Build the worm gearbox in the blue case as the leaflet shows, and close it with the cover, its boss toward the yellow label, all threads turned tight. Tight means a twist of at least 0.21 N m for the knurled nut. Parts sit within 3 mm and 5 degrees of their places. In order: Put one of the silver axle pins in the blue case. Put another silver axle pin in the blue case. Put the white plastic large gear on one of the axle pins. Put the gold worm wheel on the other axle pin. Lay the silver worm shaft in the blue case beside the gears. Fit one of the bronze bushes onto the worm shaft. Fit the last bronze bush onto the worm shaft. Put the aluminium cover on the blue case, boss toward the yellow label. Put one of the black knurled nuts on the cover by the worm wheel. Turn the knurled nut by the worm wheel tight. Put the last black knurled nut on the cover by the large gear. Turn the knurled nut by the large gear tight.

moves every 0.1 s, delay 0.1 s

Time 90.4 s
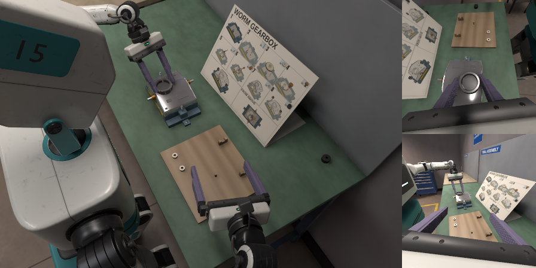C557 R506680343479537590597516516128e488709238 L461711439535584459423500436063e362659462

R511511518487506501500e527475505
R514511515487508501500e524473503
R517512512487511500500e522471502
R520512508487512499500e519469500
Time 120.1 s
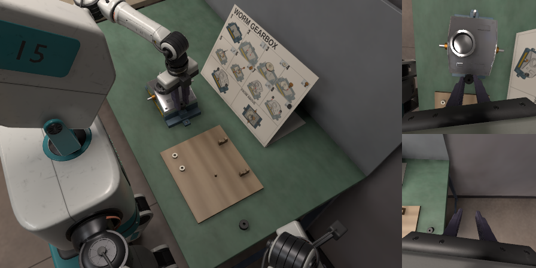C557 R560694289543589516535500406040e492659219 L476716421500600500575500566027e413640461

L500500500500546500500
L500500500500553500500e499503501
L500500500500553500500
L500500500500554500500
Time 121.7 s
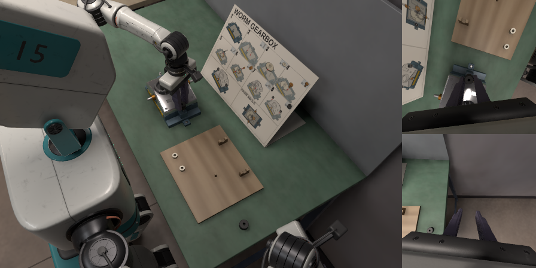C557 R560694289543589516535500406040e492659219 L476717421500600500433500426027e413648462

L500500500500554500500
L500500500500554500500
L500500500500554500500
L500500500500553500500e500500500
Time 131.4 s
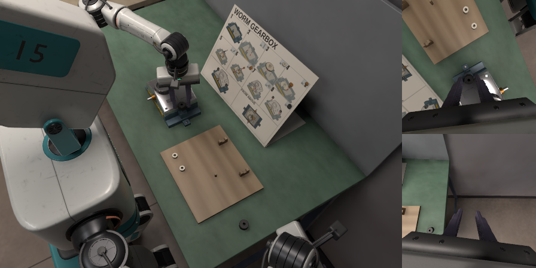C557 R560695289543589516535500406040e492659219 L476717421500600500402500479038e414649463

L500500500500449500500
L500500500500449499500
L500500500500449499500
L500500500500449500500e500494499
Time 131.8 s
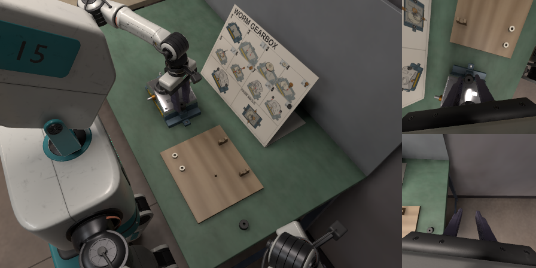C557 R560695289543589516535500406040e492659219 L476717421500600501446501416038e413647462

L500500500499449500500
L500500500500449500500
L500500500500449500500
L500500500500449500500e500495499
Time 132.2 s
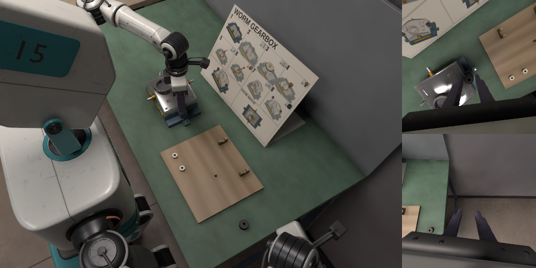C557 R560695289543589516535500406040e492659219 L476717421500600500521500402038e413646462

L500500500500449500500
L500500500500449500500
L500500500500452500462
L500499500500469500500
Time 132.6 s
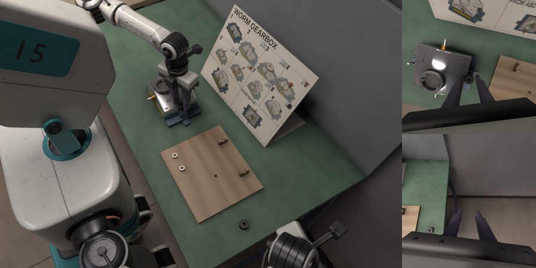C557 R560695289543589516535500406040e492659219 L476717421500600500584500445038e413644462

L500500499500488500500
L500500500500497500500
hold
hold
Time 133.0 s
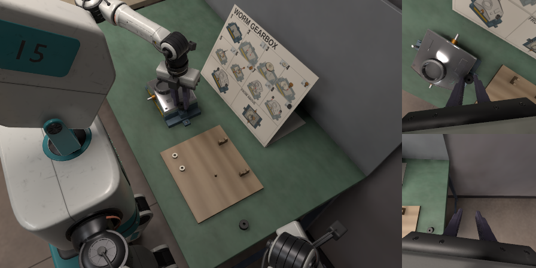C557 R560695289543589516535500406040e492659219 L476717421500600500593500463027e413644462

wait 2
L500500500500523500500e501498499
L500500500500546500500
L500500500500553500500
L500500500500553500500
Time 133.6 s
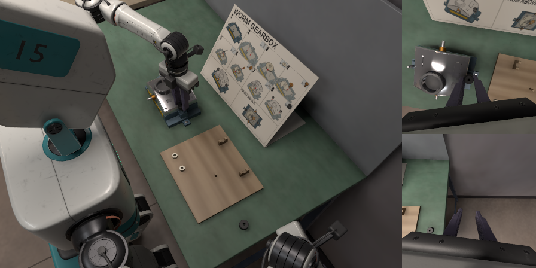C557 R560695289543589516535500406040e492659219 L476717421500600500567500426027e413644462

L500500500500554500500
L500500500500554500500e500501500
L500500500500554500500
L500500500500554500500
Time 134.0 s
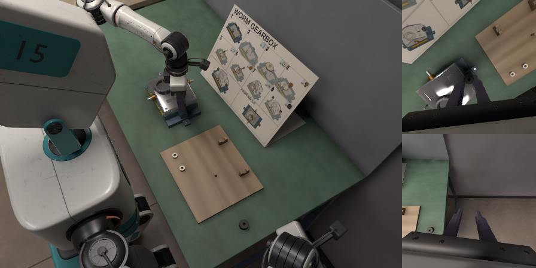C557 R560695289543589516535500406040e492659219 L476717421500600500492500400027e413646462

L500500500500553500500
L500500500500553500500e499501501
L500501500500554500500
L500501500500555500500
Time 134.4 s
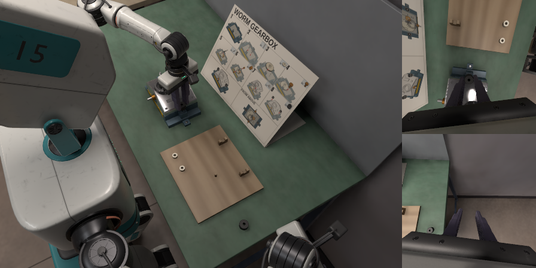C557 R560694289543589516535500406040e492659219 L476717421500600500422500437027e413647462

L500501500500555500500
L500500500500551500500
L500500500500534500500
L500500500500516500500e499497500
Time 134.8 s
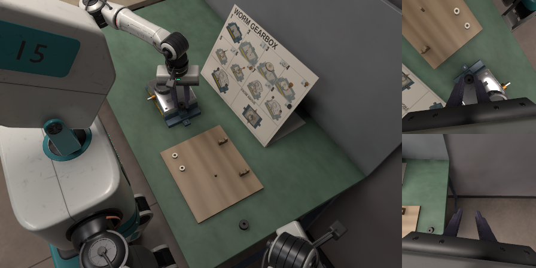C557 R560695289543589516535500406040e492659219 L476717421500600500400500509028e413649463

L500500500500506500500
hold
hold
L500500500500524500500
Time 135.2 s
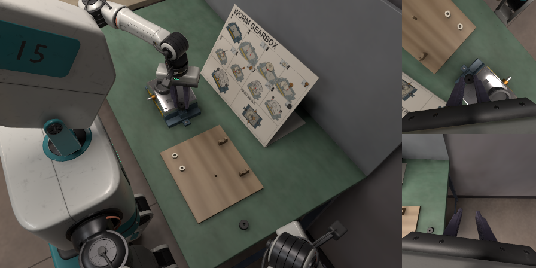C557 R560695289543589516535500406040e492659219 L476717421500600500401500517027e413649463

L500500500500546500500
L500500500500553500500
L500500500500551500500
L500500500500535500500e500499500
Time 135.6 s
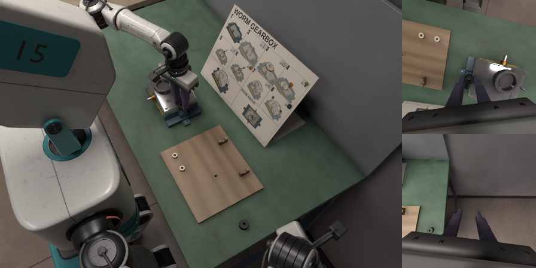C557 R560695289543589516535500406040e492659219 L476717421500600500431500573028e413650463

L500500500500516500500
hold
hold
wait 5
L499500499501501500514
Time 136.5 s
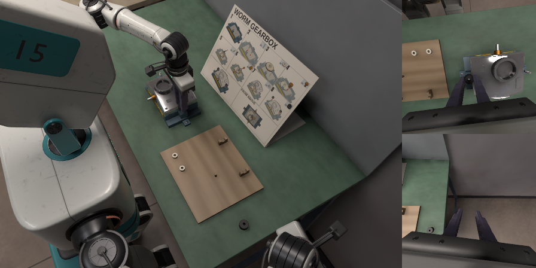C557 R560695289543589516535500406040e492659219 L476717421500600500449500586027e413650463

hold
L499500499500501500500
hold
hold
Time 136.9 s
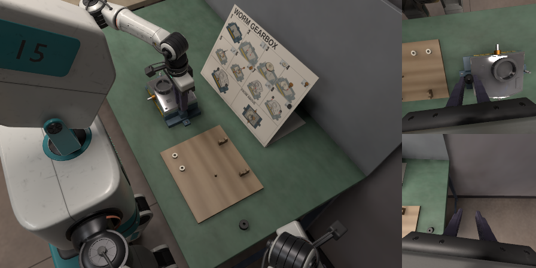C557 R560695289543589516535500406040e492659219 L476717421501600500450500586028e413650463

hold
hold
hold
L500491501
L501482499500499500510
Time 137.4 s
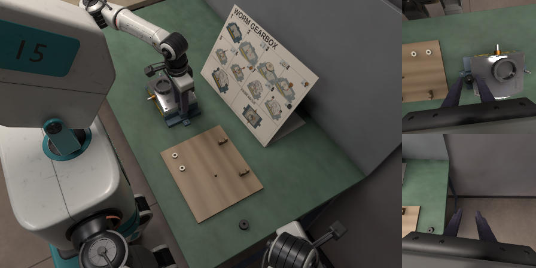C557 R560695289543589516535500406040e492659219 L476717421500600500450500587041e413650463

L504473493499496500500
L507470485497492500500
L510480477496487500500
L512494472495484501500
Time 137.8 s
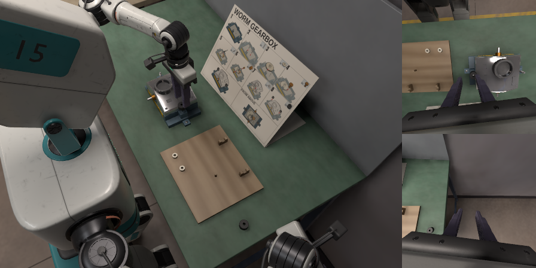C557 R560695289543589516535500406040e492659219 L478705417501600497442503582046e415646461

L514502469494483500500
L514505469494483500500e518498491
L514505469495483500500
L514504469495483499500
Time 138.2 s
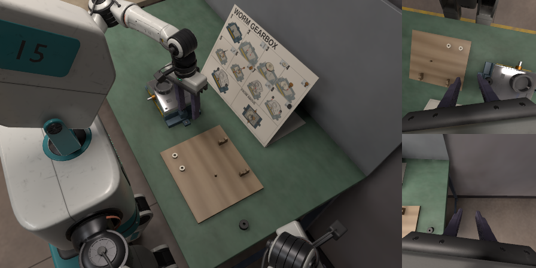C557 R560695289543589516535500406040e492659219 L484706403501599490423508564051e424645458

L514504469494482499500
L514504470494482500500
L514504470494483500500
L515504469494483499500
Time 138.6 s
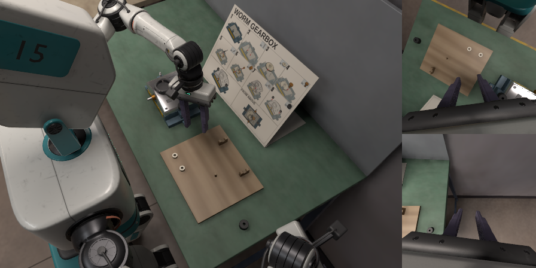C557 R560695289543589516535500406040e492659219 L491708389505598483409512540051e431645453

L515504469494483499500e514497489
L514504470494483500500e514496488
L514503470494483500500e515500488
L515504470495482499500
